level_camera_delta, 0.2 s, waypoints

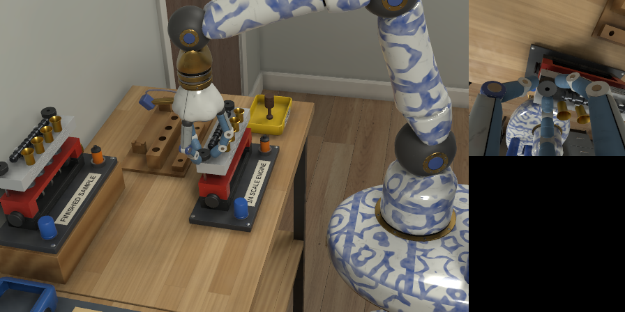R -95 726 998, 0 100 0, 48 0 87, 27, tips 0 -21 146, 19 10 146, -18 11 146. Base. Camera 872, -3 60 80, 100 5 0

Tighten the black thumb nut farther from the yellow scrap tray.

R500500500500484500502t500499499i500500500m499501499 B500500500
